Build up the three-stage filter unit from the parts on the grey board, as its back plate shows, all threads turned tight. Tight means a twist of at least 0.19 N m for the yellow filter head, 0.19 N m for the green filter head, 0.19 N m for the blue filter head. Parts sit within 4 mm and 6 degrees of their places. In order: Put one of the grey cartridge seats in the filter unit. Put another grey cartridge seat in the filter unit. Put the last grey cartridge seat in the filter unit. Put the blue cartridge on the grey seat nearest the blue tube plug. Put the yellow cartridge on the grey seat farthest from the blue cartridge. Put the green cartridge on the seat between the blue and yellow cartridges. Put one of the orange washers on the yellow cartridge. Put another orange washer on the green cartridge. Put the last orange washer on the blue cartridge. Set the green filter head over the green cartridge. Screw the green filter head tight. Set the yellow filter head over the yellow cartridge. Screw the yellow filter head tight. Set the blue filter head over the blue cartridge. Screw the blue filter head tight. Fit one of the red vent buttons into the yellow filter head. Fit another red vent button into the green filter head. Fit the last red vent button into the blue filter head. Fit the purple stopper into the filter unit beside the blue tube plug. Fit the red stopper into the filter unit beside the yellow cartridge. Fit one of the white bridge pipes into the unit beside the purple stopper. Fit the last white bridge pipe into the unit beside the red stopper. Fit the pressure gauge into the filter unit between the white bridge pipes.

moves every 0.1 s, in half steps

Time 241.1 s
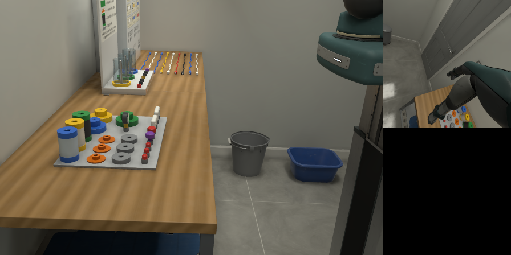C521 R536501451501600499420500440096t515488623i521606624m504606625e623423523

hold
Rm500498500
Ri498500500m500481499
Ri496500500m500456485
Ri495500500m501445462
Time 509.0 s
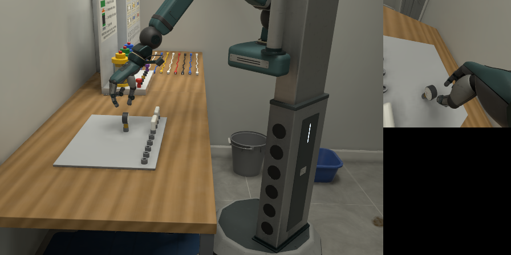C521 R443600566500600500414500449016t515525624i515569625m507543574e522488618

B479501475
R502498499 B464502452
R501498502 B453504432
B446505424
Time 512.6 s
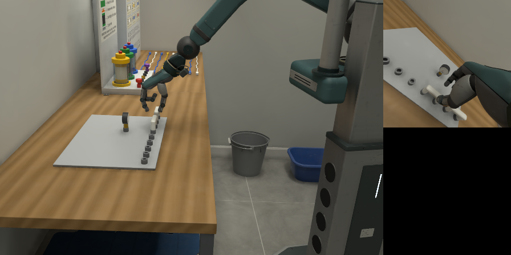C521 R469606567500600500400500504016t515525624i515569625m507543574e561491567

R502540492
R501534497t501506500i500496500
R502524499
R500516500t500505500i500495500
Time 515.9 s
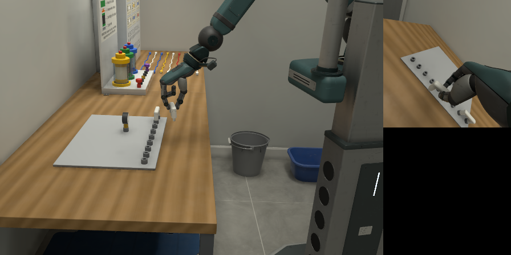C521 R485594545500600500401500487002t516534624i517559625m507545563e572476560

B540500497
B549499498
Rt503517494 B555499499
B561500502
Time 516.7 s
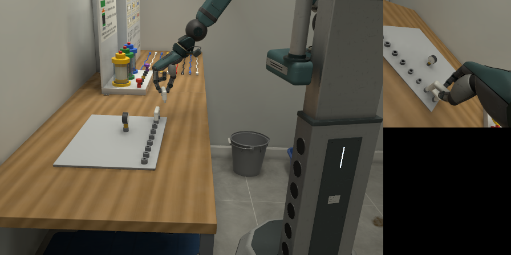C521 R475594593500600500401500486003t516534624i517559625m507545563e562476609

B562500505
B557500504
B550500503
B542500503
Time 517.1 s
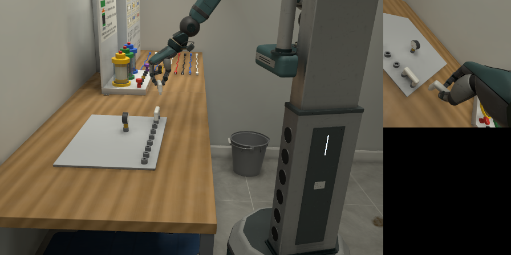C521 R470594616500600500401500485003t516534624i517559625m507545563e557476632

B534500502
B523500501
B513500501
B506500500
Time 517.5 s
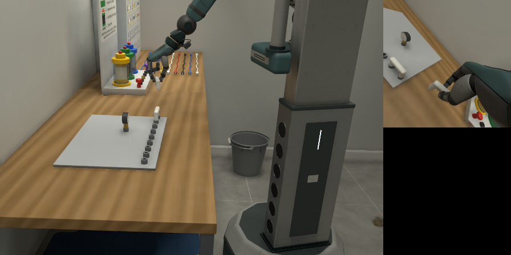C521 R468594626500600500401500485003t516534624i517559625m507545563e554476643

B508500499
B518500496
B530499492
B539499487
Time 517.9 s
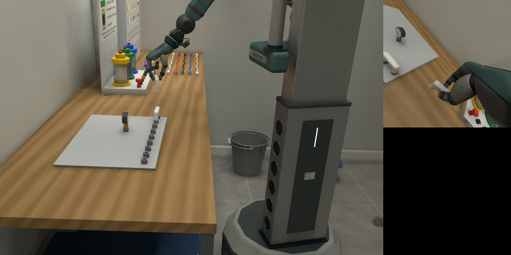C521 R466594635500600500401500486003t516534624i517559625m507545563e553476651

B547499486
B555499484
B561499482
B564498481
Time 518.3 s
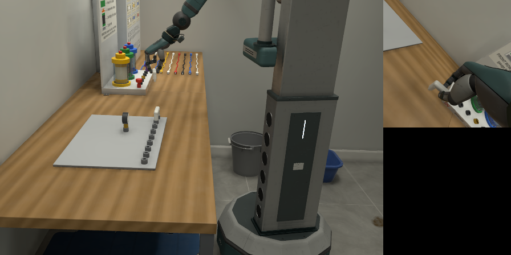C521 R461594666500600500400500491003t516534624i517559625m507545563e549476677

B566498480
B567498482
B566499483
B562499483
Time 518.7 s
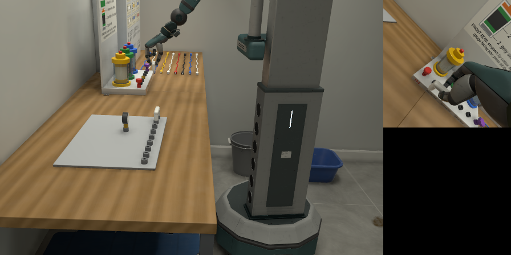C521 R458594704500600500400500497003t516534624i517559625m507545563e546476710

B557499483
B551499485
B544499488
B536499490
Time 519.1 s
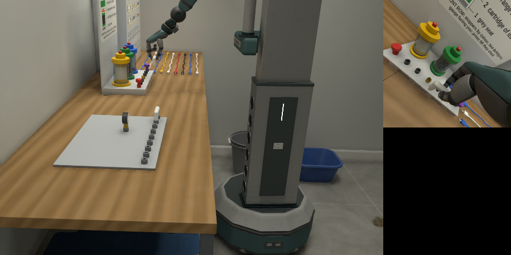C521 R457594734500600500400500502003t516534624i517559625m507545563e545476736

B526500493
B515500497
hold
hold
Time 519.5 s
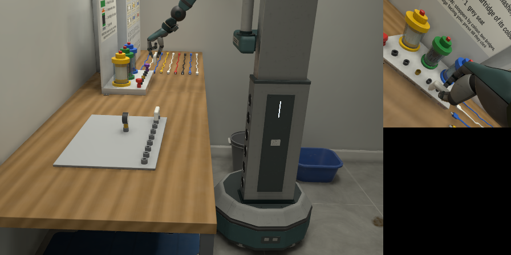C521 R457594744500600500400500503003t516534624i517559625m507545563e545476745

hold
hold
R490516500499500503500t504517494i502484494 B500500500
R478532496499500506500
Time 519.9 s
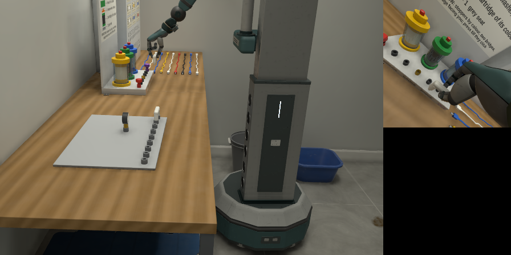C521 R456595743499600500400499503003t517534624i517559625m507545563e544477744

R462536494499502506500
R450530498499502506500
R457520501
R468510500499500503500t500517494
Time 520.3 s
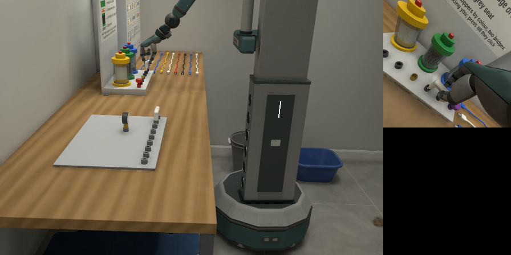C521 R446602743496600499400496504003t519534624i516559625m507545563e537485744

R484502499
hold
hold
R502510499504494499500
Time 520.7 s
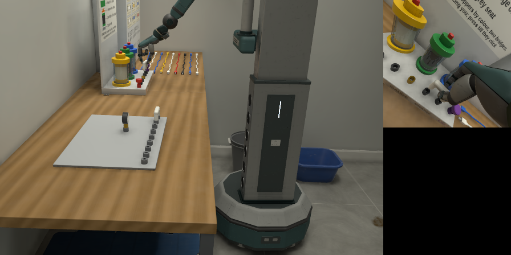C521 R444602743495600499400495504003t518534624i516559625m507545563e536486744

R502522499509490499500
R500524500507492500500
R500518500504494499500
R502512499
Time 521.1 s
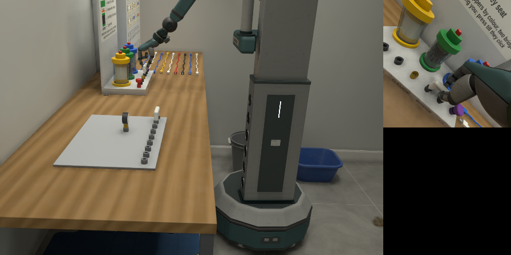C521 R444606743496600504400496498003t517534624i516559625m507545563e534489744

hold
hold
hold
R501506502t502526490i504475489
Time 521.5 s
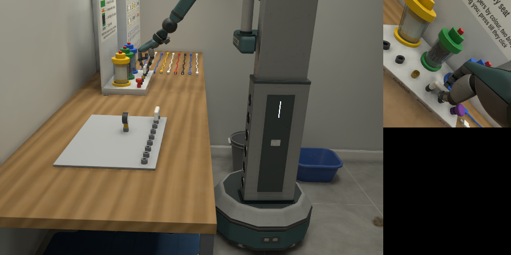C521 R444607742496600504400496497003t517534624i516559625m507545563e534490744

R500512500t503531486i506470485
R500516500t503532485i506469484
R501522502
R501528502
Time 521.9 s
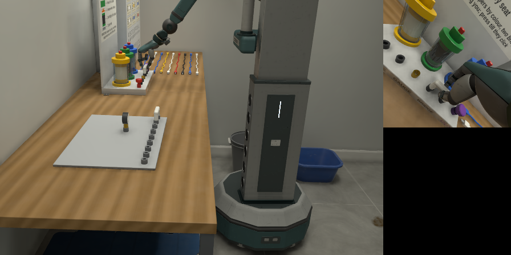C521 R444608742495600504400495497002t517535624i516559625m507545563e533491744

R501532502
R501530502
hold
hold
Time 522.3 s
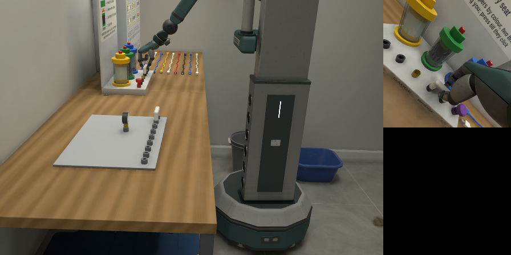C521 R444608742495600504400495497001t517535624i516559625m507545563e533491744

R501514502
R501502502t502524490i505476490
R501500502t500509497i501491497
Rt500499500i500501500
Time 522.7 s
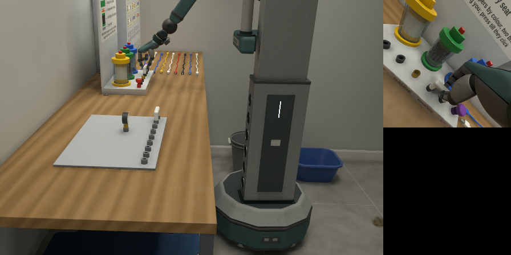C521 R444608742496600504400496497003t517534624i516560625m507545563e534490744

Rt500497500i500503500
Rt500495500i500504500
Rt499493500i500506500m500498503
Rm500499507
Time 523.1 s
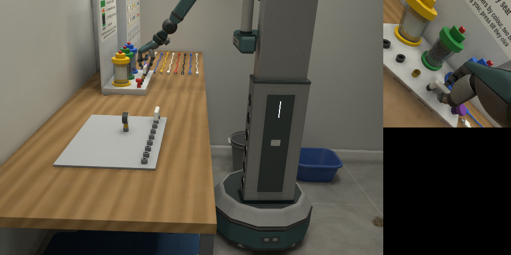C521 R444608743496600504400496497011t516528624i516566625m507544565e533490744

Rt499497500m499501507
Rm500500506
Rm500500505
R500496500
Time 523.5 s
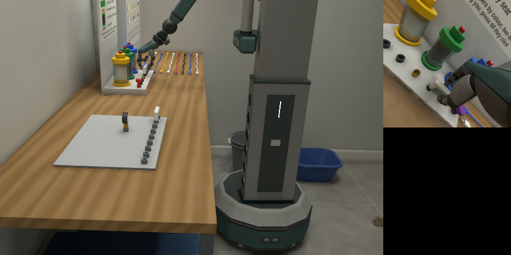C521 R444608743496600504400496497014t516527624i516568625m507543573e533490744

R500480500499502498500
R504464499498504497500t499498500i499501500
R527464496498504497500
R554476490498502497500i500501500
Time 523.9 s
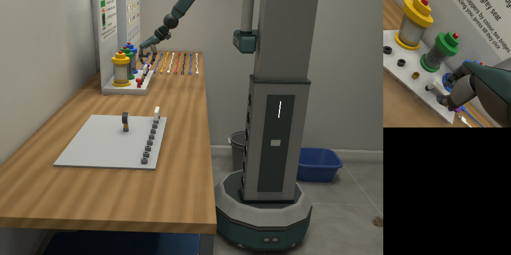C521 R448602742498600502400498499016t515525624i515569625m507544574e537486744

R580494472498498497500
R593506455498496497500
R583512451498494497500
R565514453499492498500
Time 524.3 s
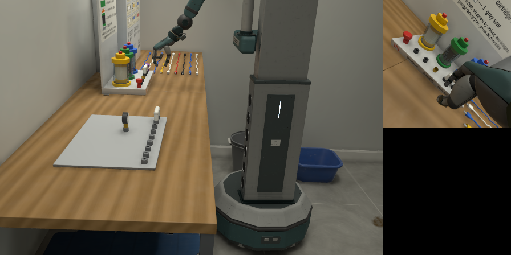C521 R466603733499600500400499496016t515525624i515569625m507544574e543477740

R546512464499494498500
R529506475499496498500
R515504487
hold
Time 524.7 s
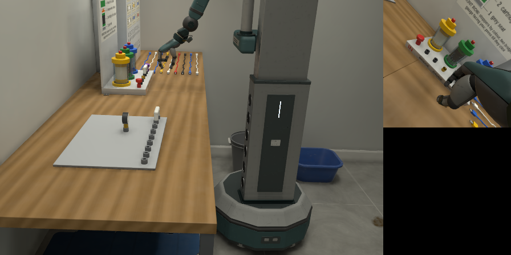C521 R472604729500600500400500493016t515525624i515569625m507544574e545476738

hold
hold
hold
B496500500
B490500499
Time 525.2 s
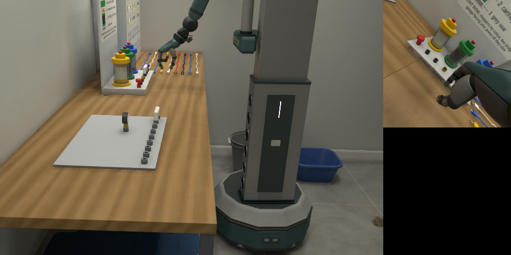C521 R472605728500600500400500493016t515525624i515569625m507544574e545476737

R501500497 B483500498
B476500497
B468500497
B462500496
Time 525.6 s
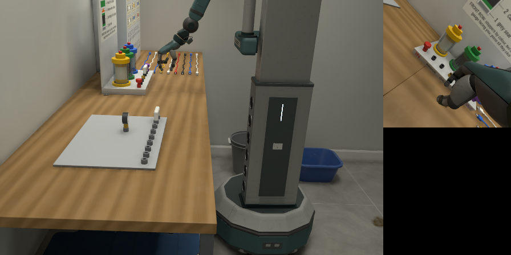C521 R472605717500600500400500494016t515525624i515569625m507544574e545476727

B457500495
B451500495
B446500495
B441500494
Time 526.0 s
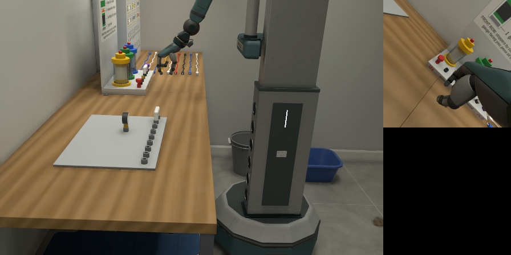C521 R473605696500600500400500495016t515525624i515569625m507544574e546476707

B437501494
B434501493
B432500495
B430500495
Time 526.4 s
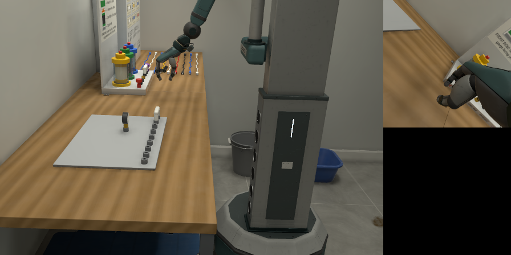C521 R473605669500600500400500497016t515525624i515569625m507544574e546476680

B429501493
B429501493
B429500495
B430500495
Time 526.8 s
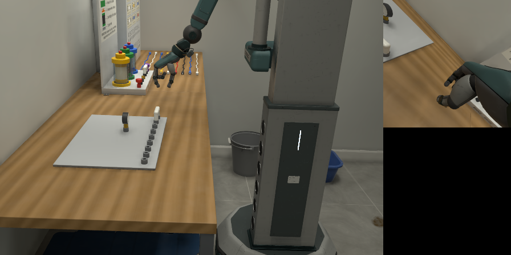C521 R473605641500600500400500499016t515525624i515569625m507544574e546476649

B432501493
B434501493
B437500495
B441500496
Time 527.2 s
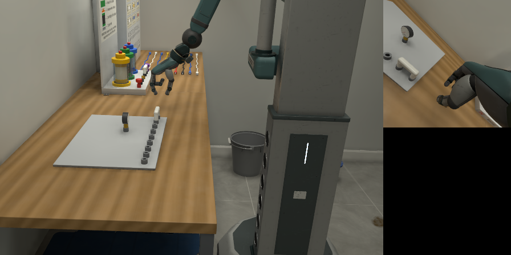C521 R472605614500600500400500501016t515525624i515569625m507544574e545476621

B446500495
B451500495
B457500496
B462500496
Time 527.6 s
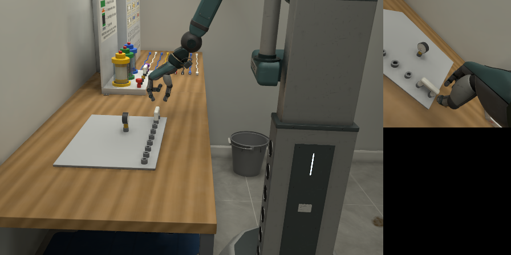C521 R471605596500600500400500502016t515525624i515569625m507544574e545476600

B468500497
B475500497
B483500498
B489500499
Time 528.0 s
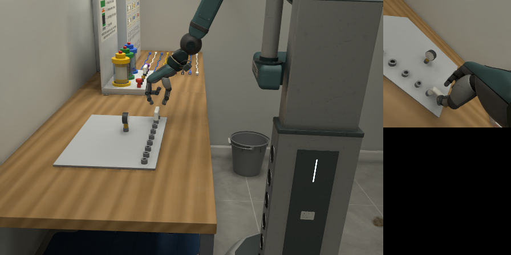C521 R471605587500600500400500503016t515525624i515569625m507544574e544476589

hold
hold
hold
hold
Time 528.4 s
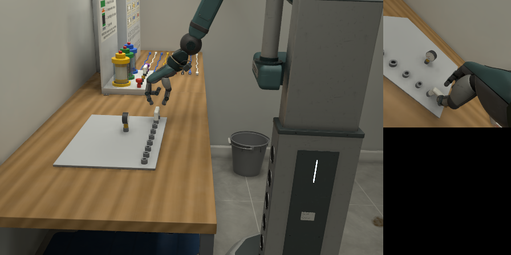C521 R471605586500600500400500503016t515525624i515569625m507544574e544476588

hold
R496508512500502500500
R491518526500504500500
R492528520500504500500
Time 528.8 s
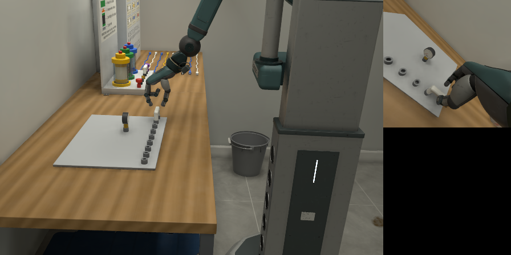C521 R470607589500600500400500505016t515525624i515569625m507544574e543478589

R496534508t500504500i500496500
R499530503
R501522502i500496500
R501510502t500503500i500496500
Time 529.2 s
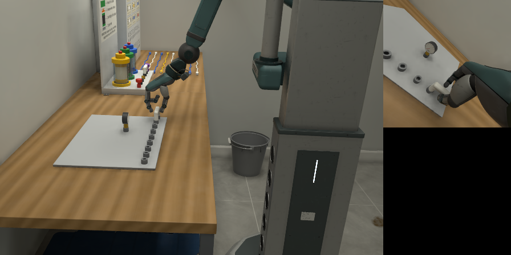C521 R469613590500600500400500505011t515528624i516565625m507544574e539482590

Ri500496500
Rt500503500i500496500
Rt500503500i500495500
R500500500i500495500
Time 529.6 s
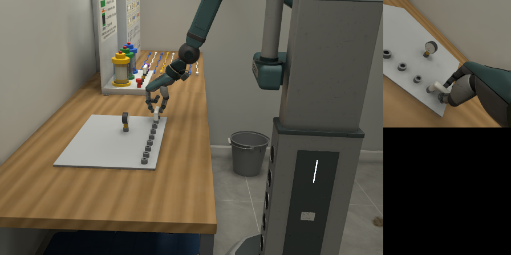C521 R469613590500600500400500505006t515531624i516560626m507544574e539482590

Rt500501500i500497500
Rt500505499i501494498
Rt501512496i502488495m500500497
R500498500t502518494i503484493
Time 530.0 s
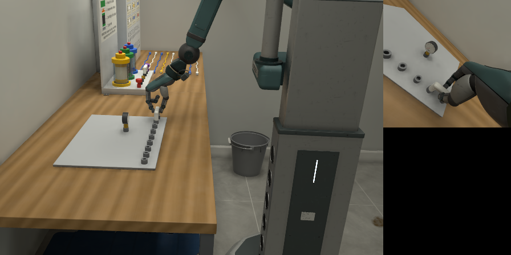C521 R469613590500600500400500505004t515532624i516558625m507544572e539482590

R500482500m500500497
R500464500t502517494i503484494m500500497
R495446506m500500497
R487434513500502500500m500500497
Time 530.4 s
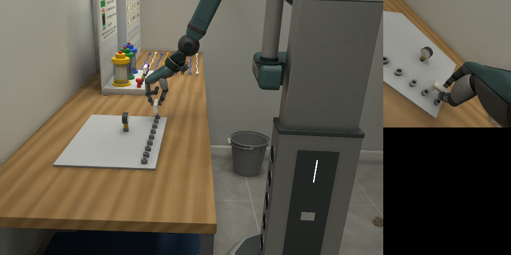C521 R468604591500600500400500506003t516533623i517558625m507544569e543478590

R470442530500506500500
R454458546500508500500m500500497
R451470548500508500500
R458478541500508500500
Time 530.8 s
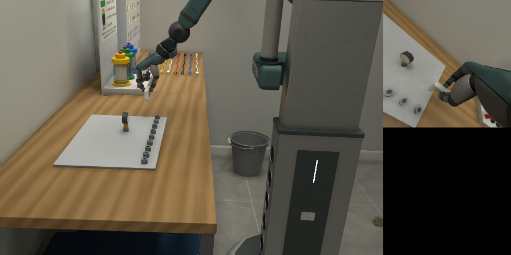C521 R459596600500600500401500511003t516533623i517558625m507544566e545475593

R470484530500506500500m500500497
R481490522
R489496512
hold
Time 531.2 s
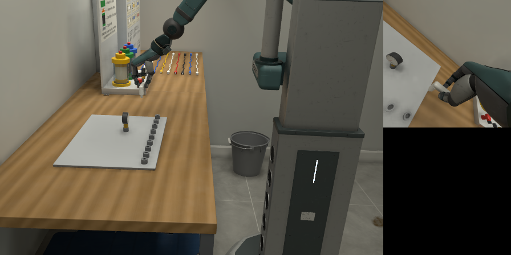C521 R455594603500600500401500513003t516533623i517558625m507544563e544477595

hold
hold
B502500500
B508500501
B517500502
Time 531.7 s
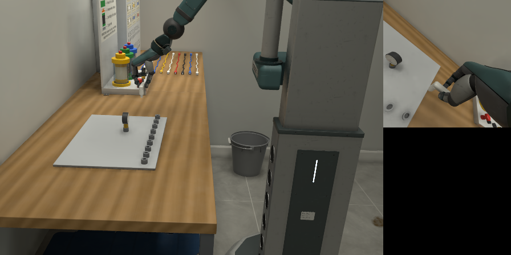C521 R455594604500600500401500513003t516533623i517558625m507544563e544477597

B527500503
B536500505
B543500506
B549500507
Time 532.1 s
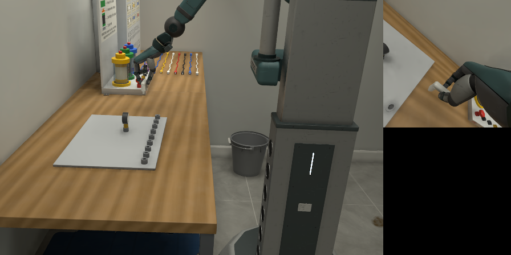C521 R456594618500600500401500512003t516533623i517558625m507544563e545477611

B556500508
B561501509
B565501509
B567501507
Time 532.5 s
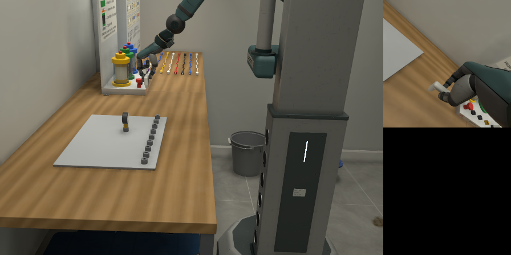C521 R456594640500600500400500509003t516533623i517558625m507544563e545477635

B568500507
B568500507
B568501509
B565501509
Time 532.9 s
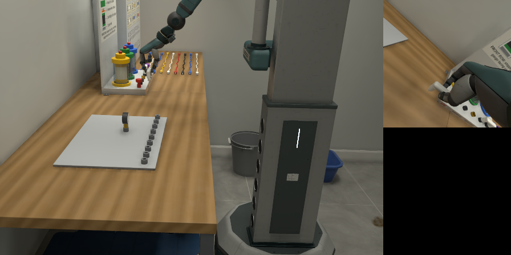C521 R456594667500600500400500507003t516533623i517558625m507544563e545477664

B561500507
B557500506
B551500507
B544500506
